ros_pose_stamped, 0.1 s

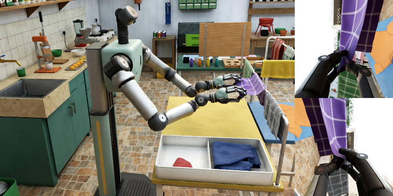R 744 -82 290, 97 0 23, -23 1 97, 0, tips 0 -8 146, 23 -4 145, 0 9 149, -23 -4 144. L 742 148 288, 98 0 22, 22 0 -98, 0, tips 0 3 145, 23 1 145, 0 -12 149, -23 1 145. Base. Camera 504 -1614 869, -18 91 -37, 98 18 -4
right_pose: {position: {x: 0.7438, y: -0.0821, z: 0.2905}, orientation: {x: 0.437, y: 0.443, z: 0.552, w: 0.555}}
right_gripper: {position: 0.0000}
right_thumb: {thumb_x: 0.0000, thumb_y: -0.0081, thumb_z: 0.1455}
right_index: {index_x: 0.0230, index_y: -0.0037, index_z: 0.1448}
right_middle: {middle_x: 0.0000, middle_y: 0.0090, middle_z: 0.1488}
right_ring: {ring_x: -0.0230, ring_y: -0.0040, ring_z: 0.1445}
left_pose: {position: {x: 0.7424, y: 0.1479, z: 0.2880}, orientation: {x: -0.443, y: 0.441, z: -0.551, w: 0.553}}
left_gripper: {position: 0.0000}
left_thumb: {thumb_x: 0.0000, thumb_y: 0.0034, thumb_z: 0.1452}
left_index: {index_x: 0.0230, index_y: 0.0008, index_z: 0.1449}
left_middle: {middle_x: 0.0000, middle_y: -0.0117, middle_z: 0.1493}
left_ring: {ring_x: -0.0230, ring_y: 0.0010, ring_z: 0.1449}
base: {forward: 0.0000, left: 0.0000, turn_left: 0.000}

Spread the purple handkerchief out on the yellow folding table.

right_pose: {position: {x: 0.7351, y: -0.0819, z: 0.3114}, orientation: {x: 0.447, y: 0.449, z: 0.547, w: 0.547}}
right_gripper: {position: 0.0002}
right_thumb: {thumb_x: 0.0000, thumb_y: 0.0014, thumb_z: 0.1408}
right_index: {index_x: 0.0230, index_y: -0.0036, index_z: 0.1445}
right_middle: {middle_x: 0.0000, middle_y: -0.0021, middle_z: 0.1446}
right_ring: {ring_x: -0.0230, ring_y: -0.0040, ring_z: 0.1447}
left_pose: {position: {x: 0.7349, y: 0.1484, z: 0.3097}, orientation: {x: -0.451, y: 0.449, z: -0.544, w: 0.547}}
left_thumb: {thumb_x: 0.0000, thumb_y: -0.0070, thumb_z: 0.1399}
left_index: {index_x: 0.0230, index_y: 0.0011, index_z: 0.1447}
left_middle: {middle_x: 0.0000, middle_y: 0.0005, middle_z: 0.1450}
left_ring: {ring_x: -0.0230, ring_y: 0.0008, ring_z: 0.1454}
base: {forward: 0.0000, left: -0.0001, turn_left: 0.000}
